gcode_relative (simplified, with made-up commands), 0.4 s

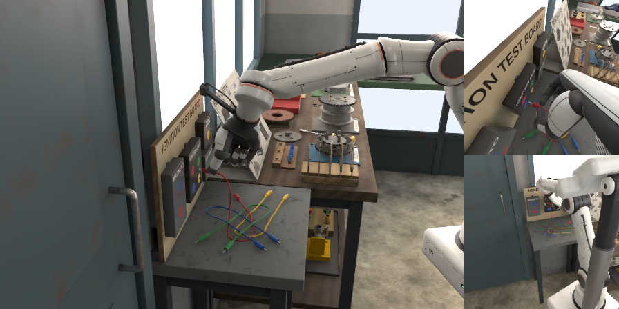R 740 -229 159, 46 8 -88, -33 -91 -26, 0, tips 25 50 154, 26 77 157, 9 63 93, -14 60 83, -31 58 76. Base. Camera 867 906 724, -14 -90 -41, -99 16 -1

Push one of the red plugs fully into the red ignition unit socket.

G91 G1 X8.5 Y-5.1 Z-5.3 A0.0 B0.1 C0.8 S0.0
M100 (middle) 0.0 -0.2 1.4
